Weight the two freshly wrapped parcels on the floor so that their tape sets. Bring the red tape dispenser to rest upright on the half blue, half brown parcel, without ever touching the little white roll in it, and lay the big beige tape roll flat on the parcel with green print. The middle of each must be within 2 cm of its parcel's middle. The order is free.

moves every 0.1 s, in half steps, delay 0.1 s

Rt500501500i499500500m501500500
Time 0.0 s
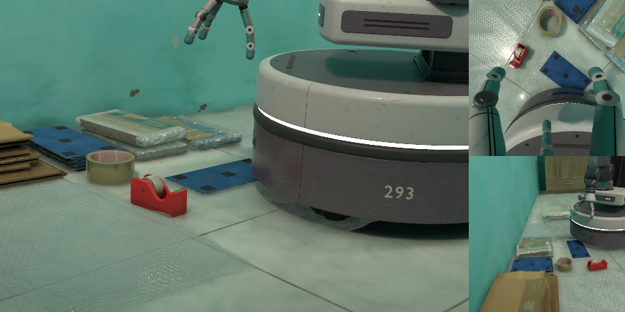C516 R493548604475597499563517575119t500431623i559534623m441534623e519437605

R491508505501496504500t500512500i490494500m510494500
R475524513503492510500
R458538519505488519500t500510499i491495499m509495499
R446548523509482524500t500507499i491495499m509495499
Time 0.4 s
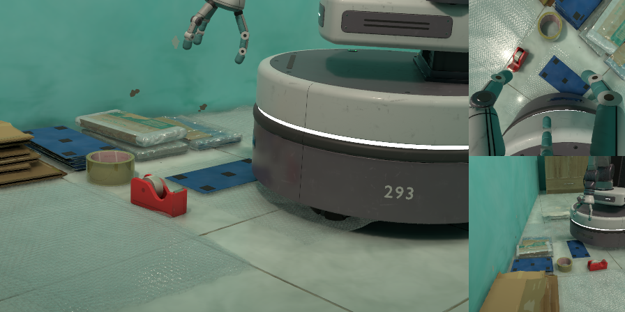C516 R488553606469595499558520579100t500443623i549528623m451528623e513442606

R439556527512480527500t500506500i490494500m510494500
R434560530514478527500t500505500i489494500m511494500
R434558530516478529500t500505500i489494500m511494500
R436558529518478529500t500507500i490494500m510494500
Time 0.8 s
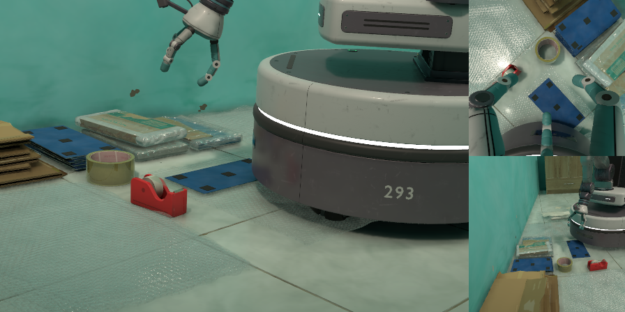C516 R474565612451587502541521589077t500450623i537521623m463521623e500458610

R436558529520480528500t500508500i490494500m510494500
R436560529521480526500t500509500i490494500m510494500
R437562528521480526500t500509500i491495500m509495500
R439564527523482525500t500512500i495497500m505497500
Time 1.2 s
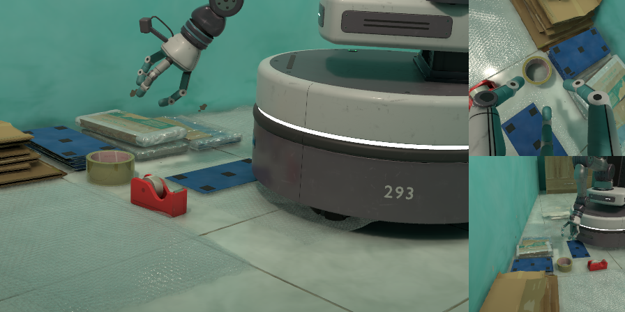C516 R460578618435576506524513596052t500461623i526515623m474515623e492478614

R445564524522484524500t500512500i496498500m504498500
R454564520519486520500t500506500i499499500m501499500
R467556514514490514500t500509497i485492494m515492494
R482544510508496506500t500504500i499500500m501500500
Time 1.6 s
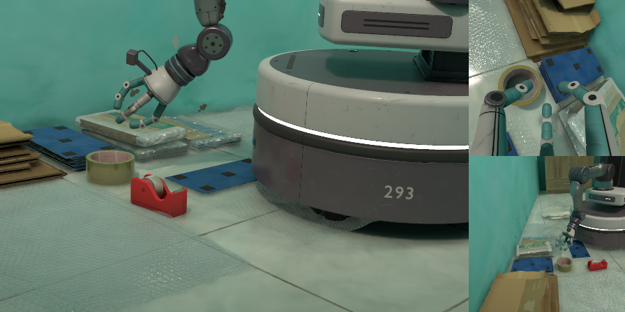C516 R450591622425566509513501599036t500472623i520511622m480511622e489497617

R493526504503498503500t500511497i488493495m512493495
R498510501t500500501i506503502m494503502
hold
hold
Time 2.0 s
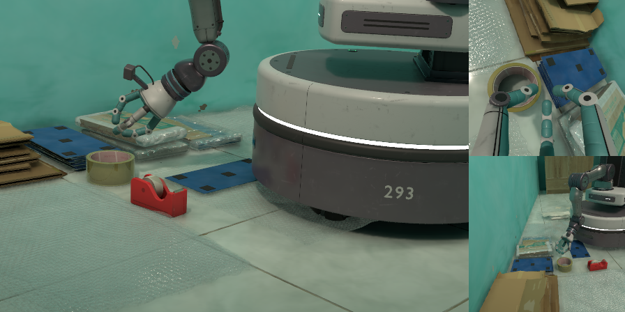C516 R449595622424564509512500599030t500477622i518510622m482510622e490501617

Rt500498501
hold
R498504501
R494522502
R491540505501500502500
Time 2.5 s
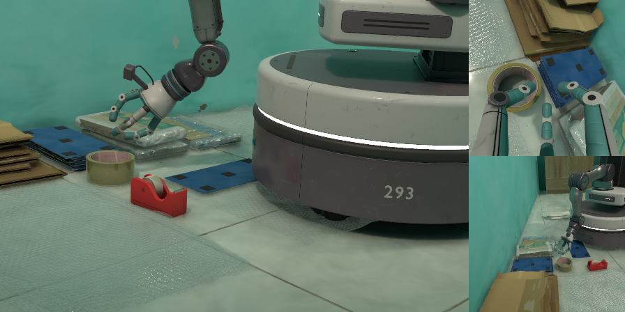C516 R448596622424564509512500599036t500475623i521512623m479512623e490503617

R494550505
R497552503t500507500i495497500m505497500
R500544500t500512500i490494500m510494500
R502532499t500512500
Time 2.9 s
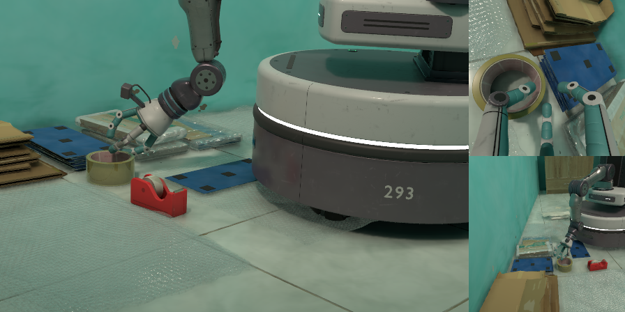C516 R447607623424564510512499599031t500478623i519511623m481511623e492514617

R500516500t500506500i492496500m508496500
Rt500506497i493496496m507496496
R500500500t500512493i486492490m515492490
Rt500519488i479488483m522488483
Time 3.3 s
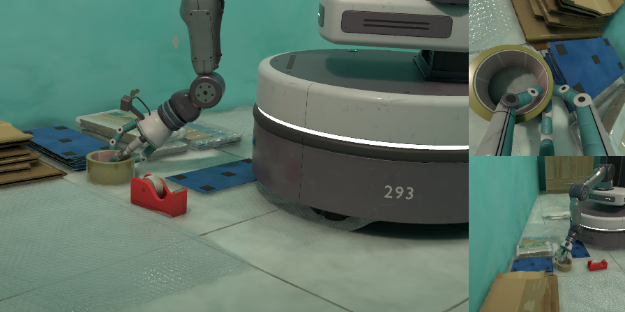C516 R447610623424564510512499599011t500487623i510506622m490506622e492516617

R500498500t500519488
Rt500521487i482490487
Rt500521487i485491489m516490488
Ri486491490m515490489
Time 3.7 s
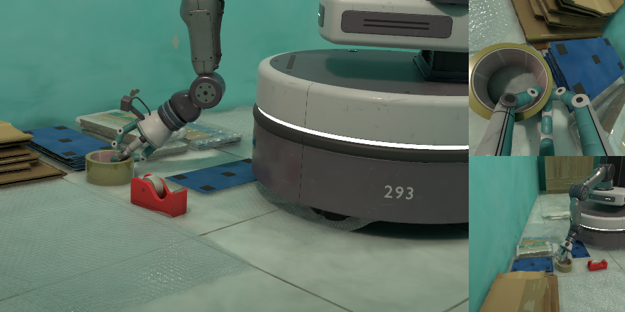C516 R447610623424564510512499599004t500487622i505503619m494503619e492516617

Ri486491490m514490489
R500496500i486490489m514490488
Ri487490489m514490488
Ri487490489m514489488
Rt500522486i487489489m514489488
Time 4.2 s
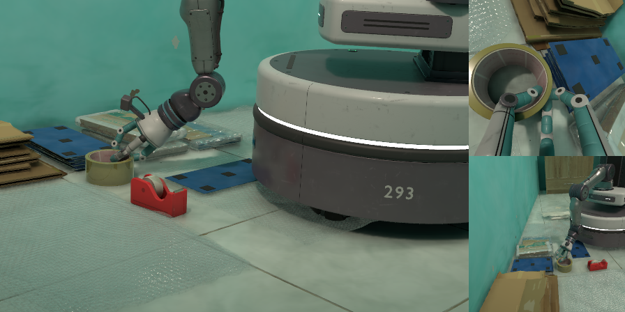C516 R447610623424564510512499599004t500487622i505503619m494503620e492516617

Ri488489489m513489488
R500488500i488489489m513488488
R500470500i488489490m513488489
R500450500i488488490m513488489
R501430502i489488490m512487489
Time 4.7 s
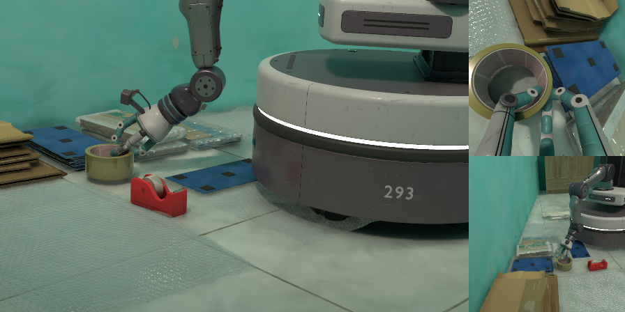C516 R447604623424564510512499599004t500487622i505503619m494503620e491510617

R503418516498504501500t500523486i489488490m512487489
R505414537498510501500i489488490m512487489
R506428565500516500500t500523485i489488490m512487489
R510448588500522500500i490487490m511487489
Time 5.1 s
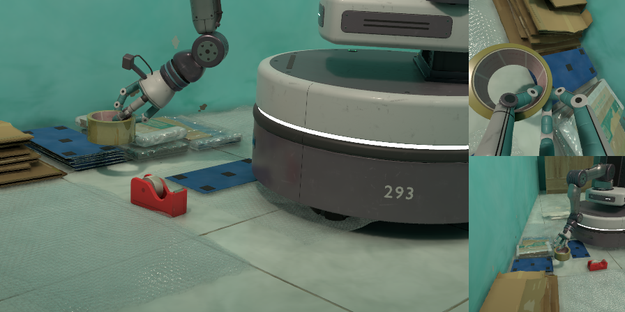C516 R448587631425564515519500598004t500487622i505503619m494503620e490493622

R511468602500526500500i490487490m511487489
R513482608500526500500i490487491m511486490
R513492611500526500500i491487491m511486490
R514494612500526500500i491487491m510486490
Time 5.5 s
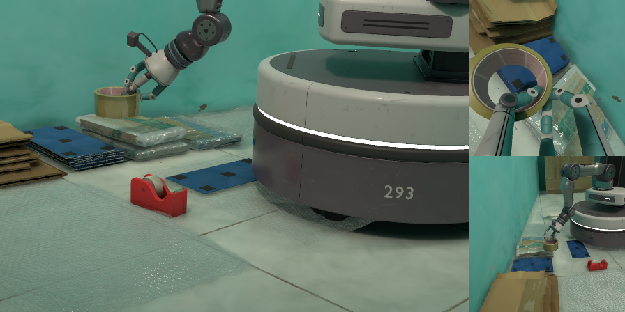C516 R451583653429564528537500593004t500487622i505503619m494503620e494489635

R514498612500526500500i491487491m510486490
R515502609500524500500t500524484i491487491m510486490
R513508598500522500500i492487491m510486490
R511516584500518500500i492487491m509486490
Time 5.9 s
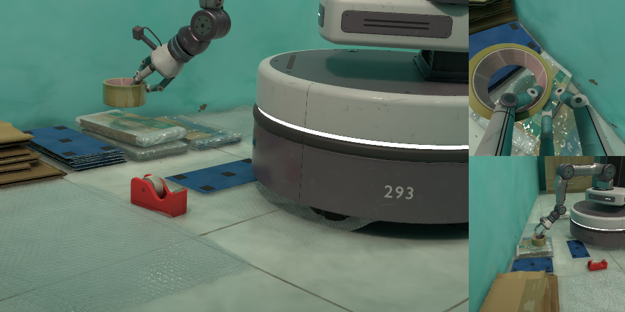C516 R453583676435564540552500585004t500487622i505503619m494503620e500490646

R510524559501512502500i492487492m509486490
R507528533501506502500i493486492m509486490
R503520513i493486492m508486491
R501508504i493486492m508485491
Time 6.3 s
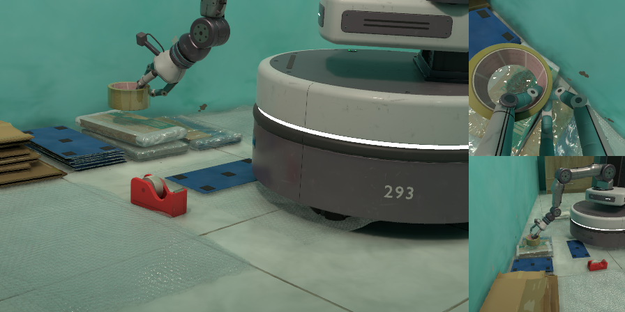C516 R455589684437564544557500582004t500487622i505503619m494503620e502496650

Ri494486492m508485490
Rt500524483i494486492m508485491
Ri494486492m507485491
R502510499i494486493m507485491
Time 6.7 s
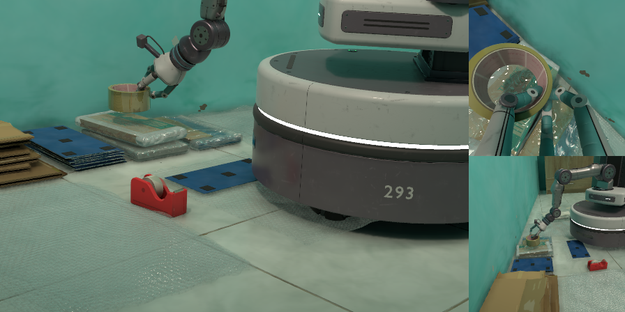C516 R455589684437564544557500582004t500487622i505503619m494503620e502497650

R503528497i495486493m507485491
R502536499i495486493m507485491
R502532499t500523484i494487493m507486492
R502522499t500512494i497495498m503493497
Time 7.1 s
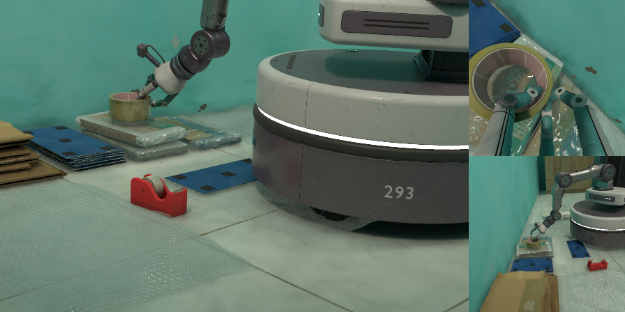C516 R455596684437564544557500582004t500487622i505503619m494503620e502503650

Rt500499500i501500500m500500501
Rt500498500i502501500m498501500
Rt500496500i503502500m496502500
Rt500492500i510506501m489506501
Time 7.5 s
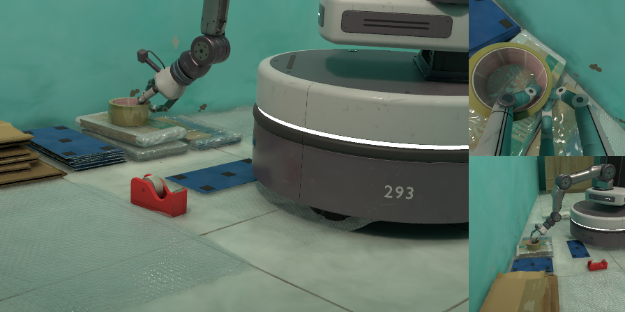C516 R455597684437564544557500582009t500483623i507504620m492504620e503505650

Rt500491500i514508502m488507502
Rt500495501i510506503m490506503
hold
hold
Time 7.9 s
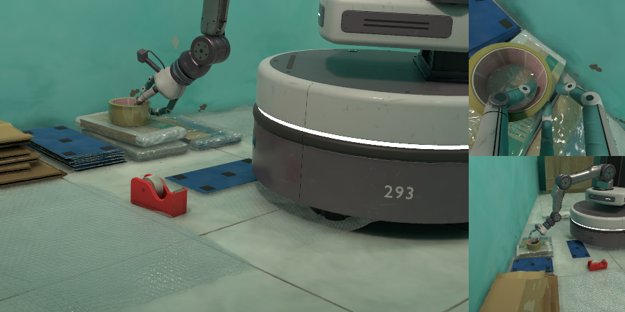C516 R455597684437564544557500582033t500476623i520511623m480511623e503505650

hold
R500496500i501500500
R500478500
R499458498t500495500i505503500m495503500
R502440490497500500500t500483500i515509500m485509500
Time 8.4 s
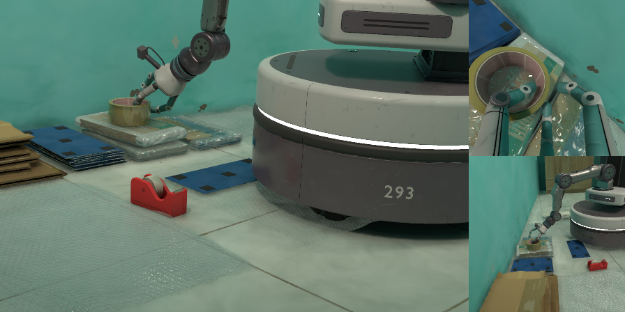C516 R455592684437564544557500582036t500475623i521512623m479512623e502500650

R505430475494500502500t500479500i519511500m481511500
R509442444488502507500
R513462415483502511500
R516478399482500512500
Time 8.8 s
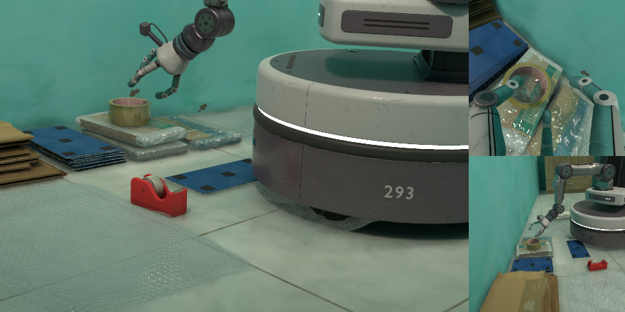C516 R457581673434564540558509581076t500455624i539522623m462522623e500487646

R515490395479498512500
R514496393476498509500
R515498392474498503500
R514500391473496496500
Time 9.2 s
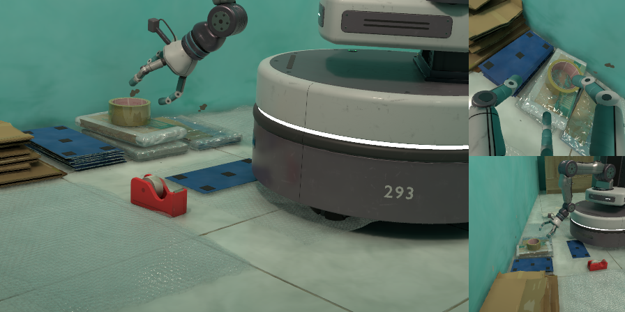C516 R460579650430566529556525579078t500454623i540523623m460523623e495484635

R514500391472494492500
R512498392472494484500
R512498392472496479500
R514498393474496475500
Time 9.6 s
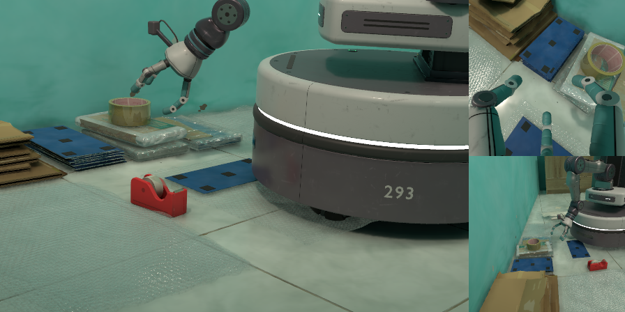C516 R463579627437577512557535574078t500454623i540523623m460523623e492478621

R514498393479494471500
R514498393482494468500
R512498392483496467500
R511502390488496466500
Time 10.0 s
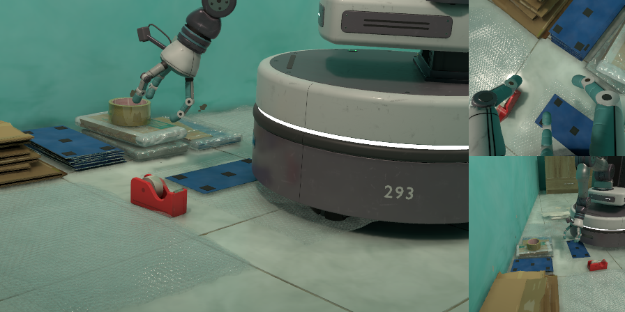C516 R466579605455589499562532571078t500454623i540523623m460523623e494471606

R513506389491496466500
R512514392495498468500
R513526399497498471500
R512538420499498480500
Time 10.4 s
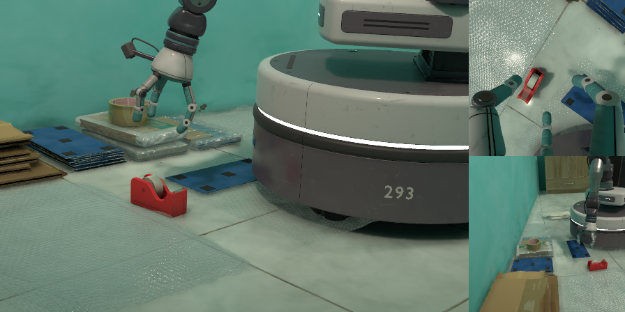C516 R469583583477597494567520571078t500454623i540523623m460523623e496472590

R509546444500500487500
R505544468499500493500
R501534486
R500518497
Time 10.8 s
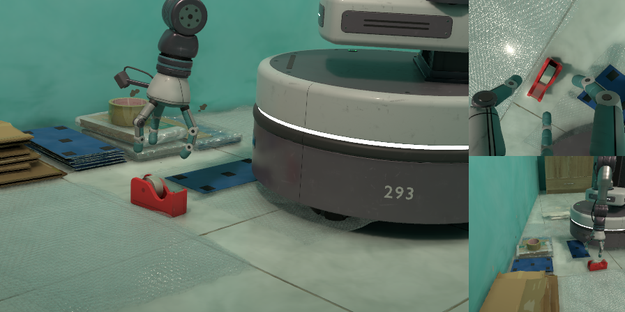C516 R470592575484599494568515572078t500454623i540523623m460523623e495480584

hold
R500500500
R500500500500500500500
hold
hold
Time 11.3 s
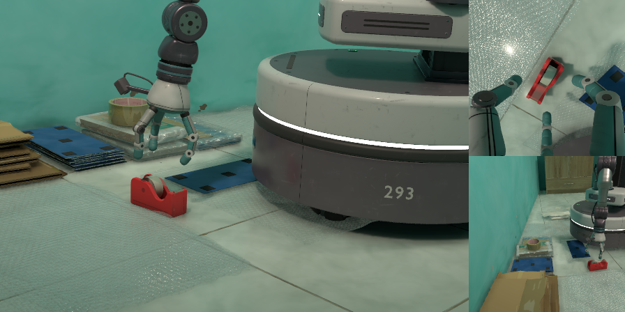C516 R470593575484599494568515572078t500454623i540523623m460523623e495482584

R509514498
R516534495499498498500
R515550493500498497500
R509556495
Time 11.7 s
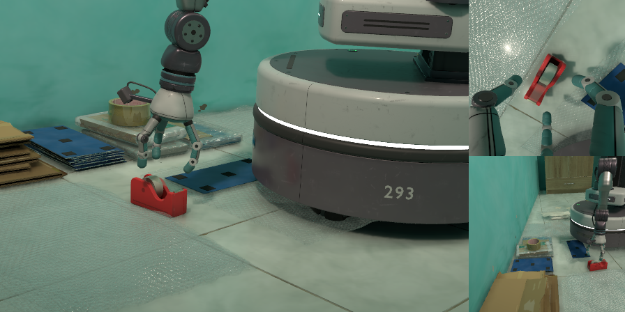C516 R473600574485599495568514572078t500454623i540523623m460523623e494487582

R504556499
R503554500t500506500i495497500m505497500
R501544502t500512500i489494500m510494500
R501530502t500511500i489494500m510494500
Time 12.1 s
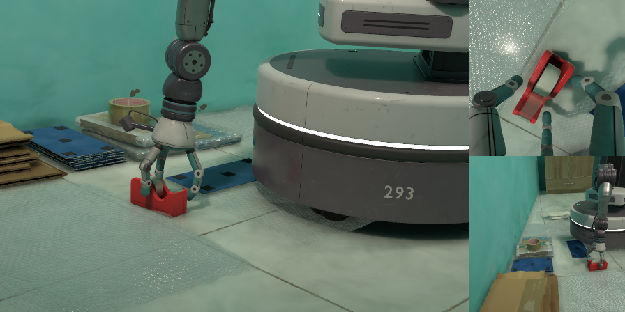C516 R474611574486599495568514572068t500460624i536521623m464521623e494499581

R500514500t500512500i490494500m510494500
R498504501t500500499i490494500m510494500
Rt500502499i498499500m502499500
Rt500508498i493496498m507496498
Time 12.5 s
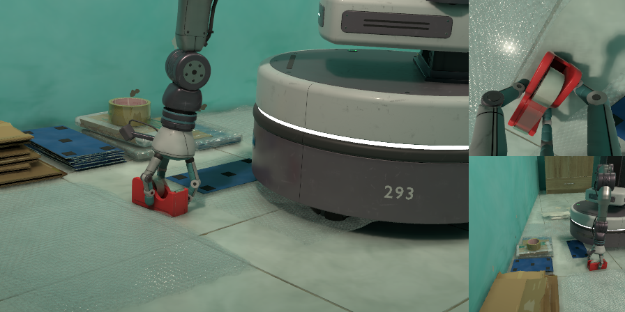C516 R473613574485599495568514572050t500465623i526515623m474515624e494501582

Rt500515496i486492494m514492494
Rt500517495i483490492m518490492
R500496500i484491493
R500482500t500521494i484491493m516491493
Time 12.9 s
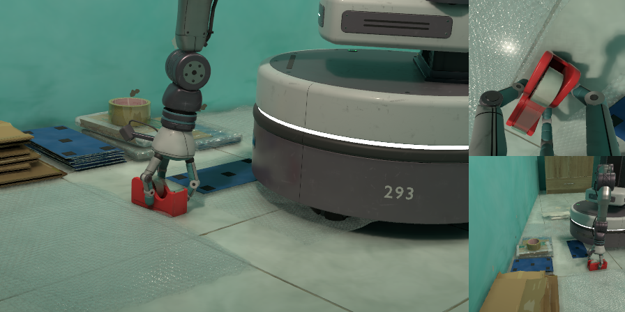C516 R473613574485599495568514572042t500465623i521512621m479512621e494501582

R500462500
R500440503i486492494
R500426510500502500500
R501422536500510500500
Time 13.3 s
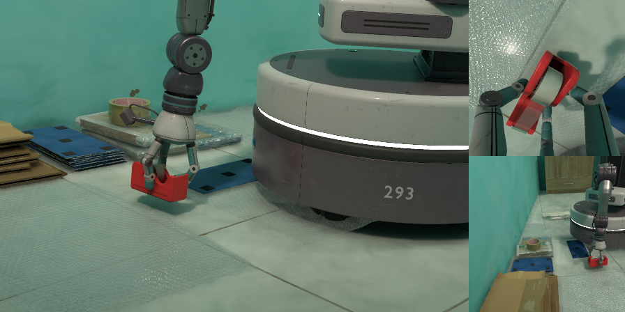C516 R474602575485599495568514572039t500465623i519511621m481511621e494489582

R503430564500518500500
R507450587500526500500
R507470603500530500500
R506486609500532500500
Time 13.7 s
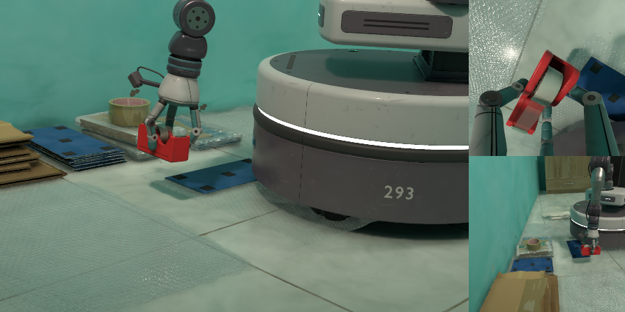C516 R475591592484599497579514559039t500465623i519511621m481511621e493478595

R506494611500534500500
R507498613500536500500
R507498616500536500500
R507498616500536500500
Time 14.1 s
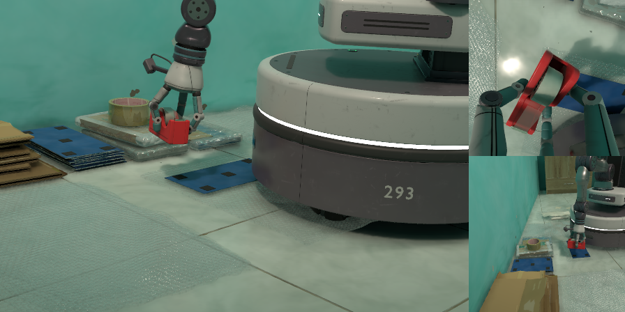C516 R476590615484599501592514537039t500465623i519511621m481511621e492477613

R508498615500536500500
R508500615500536500500
R505500614500536500500
R508500615500534500500m511492495
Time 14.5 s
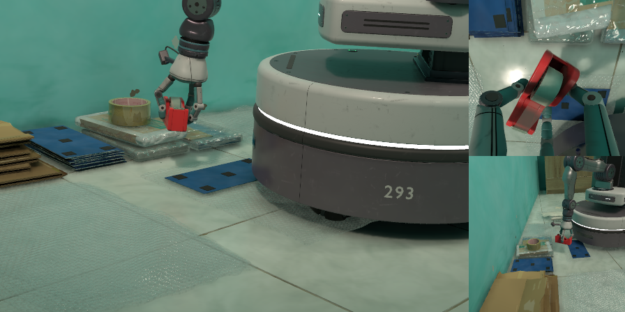C516 R478590638486599505598514511039t500465623i519511621m481511621e495477631

R508498615501532502500
R508498615501530502500
R508500615500530500500
R510500613500528500500
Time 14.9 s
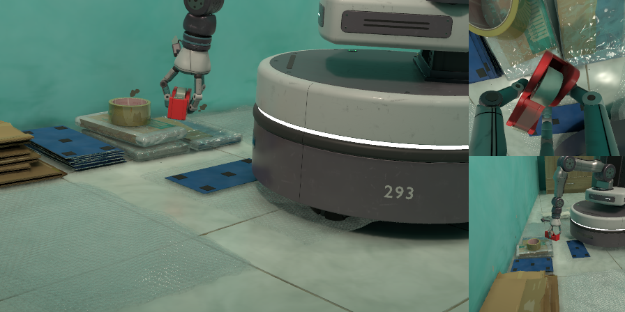C516 R480590661487599508598514489039t500465623i519511621m481511621e502479647

R509500612501526502500
R509504612501524502500i489492495m511492495
R508510607501522502500i489492495m511492495
R506516593501518502500i489492494m511492494
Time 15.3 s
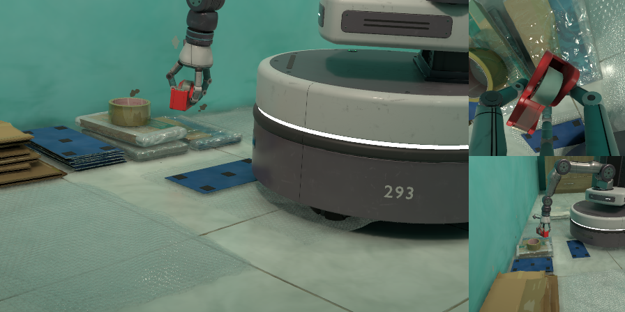C516 R481591684489599511595514471039t500465623i519511621m481511621e509486658

R507522575501514502500i489492494m511492494
R505526547500508500500i489492494m511492494
R502526524500504500500i489492494m511492494
R500516510501502502500
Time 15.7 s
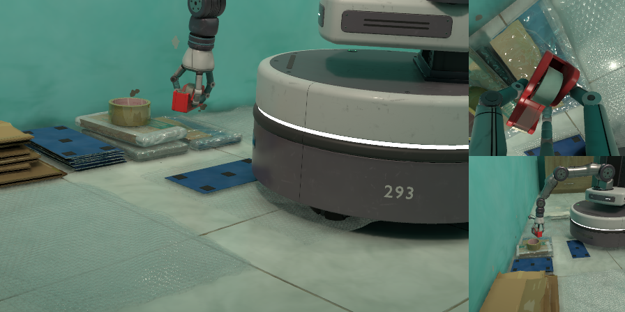C516 R482597695490599511593513465039t500465623i519511621m481511621e512496662

hold
hold
R500498500
R500502500
R500520500
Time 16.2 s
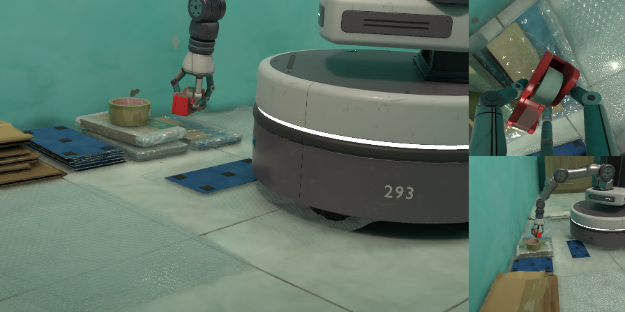C516 R482598696489599512592514464039t500465623i519511621m481511621e512497662

R500538500
R500540500
R498534501t500517496i491495496m509495496
R498518501t500506499i497498499m503498499
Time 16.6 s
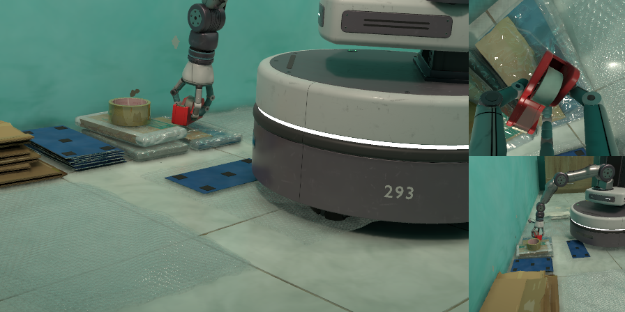C516 R482605696490599511592514464039t500465623i519511621m481511621e513506662

R500506500t500499500i501501500m499501500
Rt500497500i503502501m497502501
Rt500496500i505503501m495503501
Rt500488500i519511502m481511502
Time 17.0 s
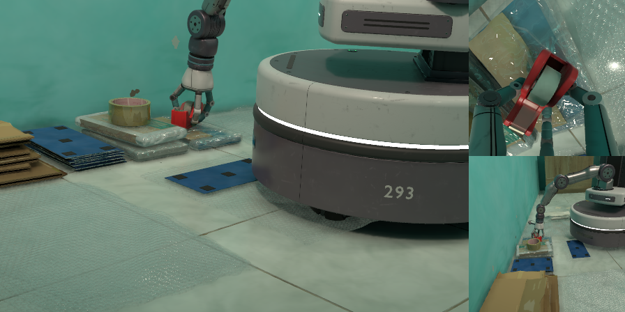C516 R482607696489599512592514464043t500461624i520511621m480512621e513507662

Rt500490499
Rt500497500i513507501m487507501
Rt500504500
Rm496502500
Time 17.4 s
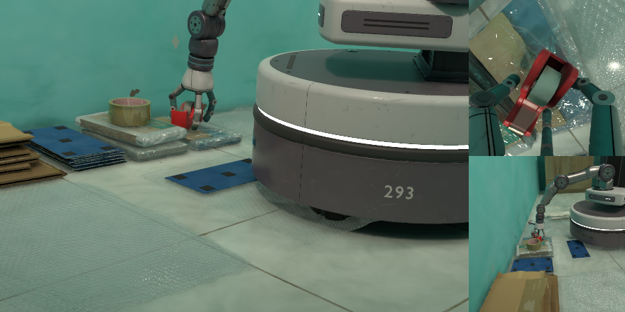C516 R482607696489599512592514464074t500453623i536521623m464521623e513506662

hold
Rm497502500
hold
hold
R500480500t500488500i511506500m487508500
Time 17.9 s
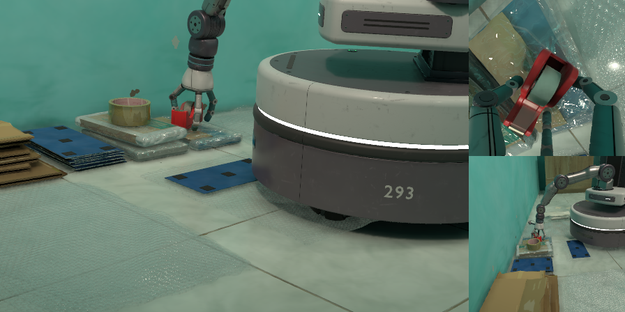C516 R482607696489599512592514464074t500456624i537522623m462522623e513506662

R500460500t500477500i521512500m474515498
R500442500t500478500i520512500m479512499
R502432499501502502500t500487499m490506499
R505424496505502506500t500495499m500500501
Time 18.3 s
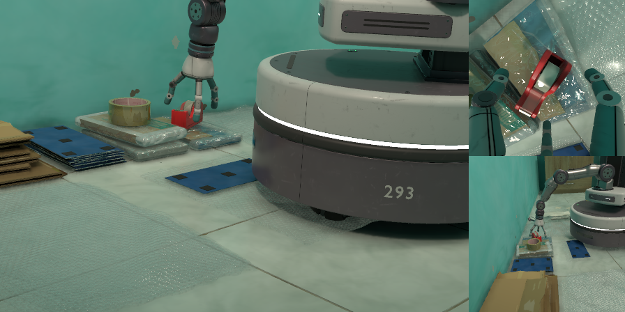C516 R482596696489599512592515464119t500432624i559534623m438536622e512494662

R506424492513500513500m502499501
R510434490520500518500
R511448488522500521500
R513458487522500521500
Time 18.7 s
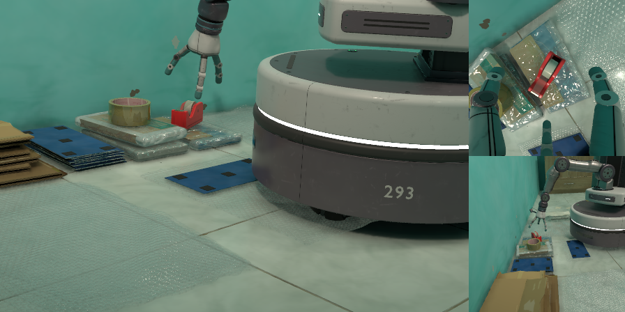C516 R484582694477594525589531467119t500431623i560535623m440535623e514477660

R513464487521500519500
R510470490518500516500
R506476492513500513500
R503486495508500506500
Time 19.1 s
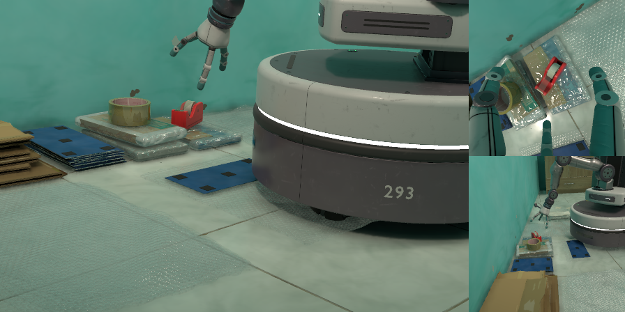C516 R486575692466586537585545472119t500431623i560535623m440535623e516470659

hold
hold
R498500501500500500500
hold
hold
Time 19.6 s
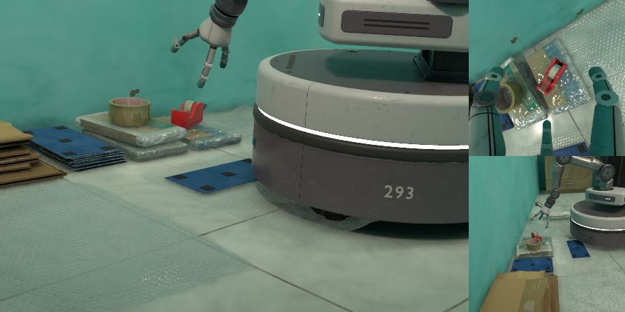C516 R486574692465586538584547473119t500431623i560535623m440535623e516470659

hold
hold
hold
hold
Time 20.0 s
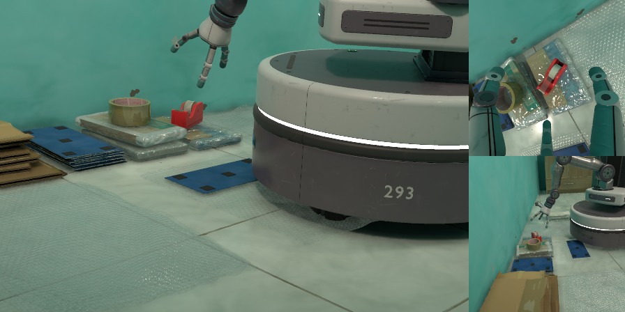C516 R485574692465586538584547473119t500431623i560535623m440535623e516470659

hold
hold
hold
hold
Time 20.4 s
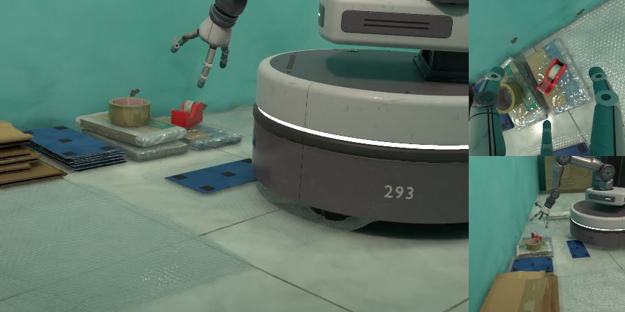C516 R485574692465586538584547473119t500431623i560535623m440535623e516470659

done
